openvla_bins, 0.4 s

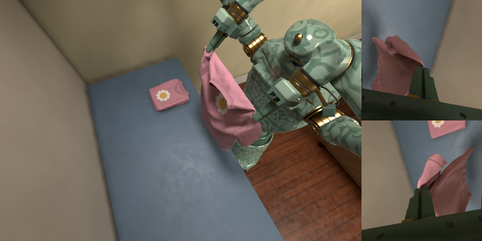R 110 -264 627, -52 58 62, 76 -2 65, 3. L 228 -11 497, -51 58 63, -76 2 -65, 2. Base. Camera 971, -2 -46 -89

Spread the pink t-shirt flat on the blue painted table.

155 133 159 129 128 128 12 155 132 158 128 128 128 9 128 128 128
